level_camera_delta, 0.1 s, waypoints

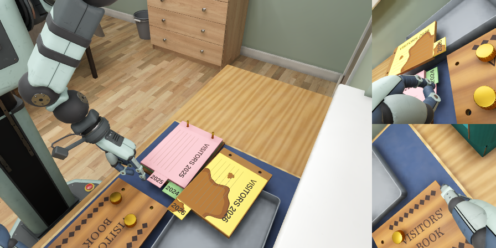R -212 442 200, 65 36 67, 5 86 -51, 25, tips 46 87 62, 22 121 81, 3 129 86, -15 122 82. L -152 516 380, -5 100 -7, -100 -5 9, 0, tips 27 -66 79, 25 -92 102, 4 -34 54, -8 -31 49. Base. Camera 595, 0 68 73, 100 -1 0

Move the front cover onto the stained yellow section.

R500507500500500500499t500500501i500501499m500500501r501499500 L500506499t500500500i501501501m500501500r500500501 B500500500
